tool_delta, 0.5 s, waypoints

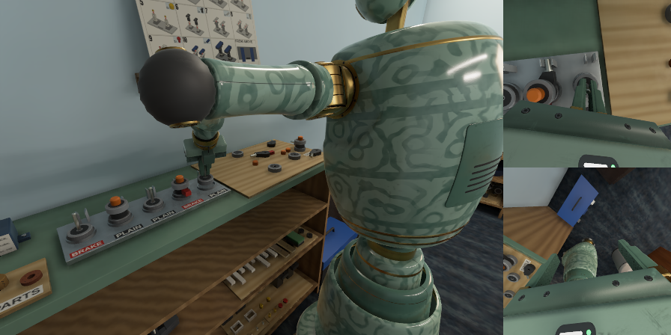R 532 193 1095, 0 100 0, 99 0 11, 110. L -152 301 676, -18 89 42, 92 1 39, 7. Base. Camera 371, -1 40 92, 100 2 0

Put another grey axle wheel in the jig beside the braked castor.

R500500500 L492501511499495500493 B500500500
